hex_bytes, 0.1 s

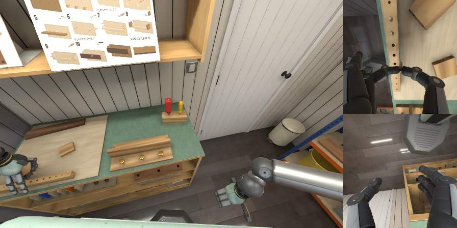R 289 743 117, 0 100 -1, -99 0 -16, 83, tips 0 -51 145, 23 50 147, 0 49 147, -23 50 147. L -714 680 213, 1 100 -3, -11 3 99, 2, tips 0 12 129, 23 -85 142, 0 -7 130, -23 -86 141. Base. Head 2 47. Camera 1643, 0 73 68, 100 0 0

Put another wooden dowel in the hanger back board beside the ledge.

8008008008008008005708008008008008008008008008008008008007088B87CE7FC8088CAFFF800800800800800800800800800800800800800800800800800
